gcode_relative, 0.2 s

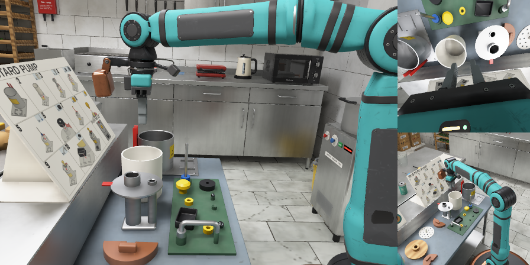R 517 -400 266, 0 0 -100, 27 96 0, 30. Camera 666 336 469, -38 -87 -31, -92 38 5

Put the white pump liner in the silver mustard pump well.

G91 G1 X5.2 Y0.0 Z-36.6 A0.1 B-0.5 C-1.4 S29.6
